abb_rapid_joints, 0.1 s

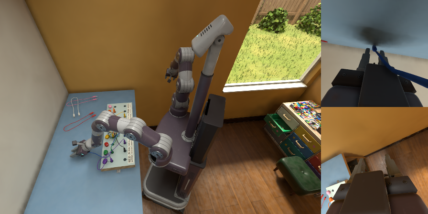R joints 62 -12 30 122 2 7 12, 235 -517 259, 26 -48 -84, -95 -28 -13, 60. L joints 3 60 20 81 33 -38 167, 644 295 32, 72 37 -58, -46 89 0, 28. Torso joints 669. Base. Camera -55 606 1043, 22 -68 -70, -94 -35 5
T_ROB_R: MoveAbsJ [62.2,-12.4,29.5,122.2,1.6,7.4,12.3], vmax, fine, tool0;
T_ROB_R: g_MoveTo 60.3;
T_ROB_L: MoveAbsJ [3.1,59.9,19.7,81.2,33.2,-37.6,167.2], vmax, fine, tool0;
T_ROB_L: g_MoveTo 28.4;
Set_torso [669.5];
Set_base [0.0,0.0,0.0];

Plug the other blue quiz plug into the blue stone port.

T_ROB_L: MoveAbsJ [3.2,61.7,19.9,79.7,32.8,-38.1,167.7], vmax, fine, tool0;
